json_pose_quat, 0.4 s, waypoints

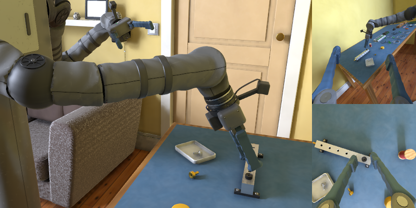R 759 18 894, 42 22 -88, 47 -88 0, 36. L 297 373 1118, 76 -64 -7, -60 -67 -43, 124. Camera 797 -673 1269, -35 87 -34, 93 37 0
{"right": {"position": [0.759, 0.018, 0.894], "rotation": [0.059, -0.941, -0.233, -0.236], "gripper": 0.036}, "left": {"position": [0.297, 0.373, 1.118], "rotation": [0.086, 0.613, -0.399, 0.677], "gripper": 0.124}}

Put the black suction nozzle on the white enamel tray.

{"right": {"position": [0.766, 0.024, 0.854], "rotation": [0.059, -0.942, -0.233, -0.236]}, "left": {"position": [0.297, 0.372, 1.118]}}
